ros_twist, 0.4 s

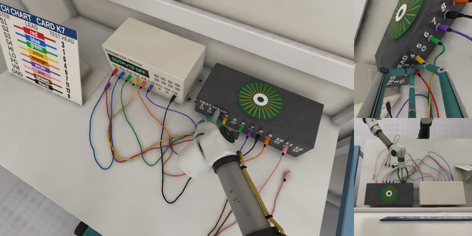R 748 -257 60, 77 4 -64, -63 -3 -77, 4, tips 0 1 194, 11 5 199, -12 3 200. Base. Camera 386 -288 724, 40 21 -89, 47 -88 0

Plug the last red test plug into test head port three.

twist: {linear: {x: -0.004, y: 0.001, z: -0.002}, angular: {x: 0.00, y: 0.00, z: 0.00}}
gripper: {position: 0.019}
thumb: {thumb_x: 0.000, thumb_y: -0.038, thumb_z: 0.010}
index: {index_x: 0.017, index_y: 0.013, index_z: 0.000}
middle: {middle_x: -0.011, middle_y: 0.011, middle_z: 0.000}
cmd_vel: {linear: {x: 0.000, y: 0.000}, angular: {z: 0.000}}
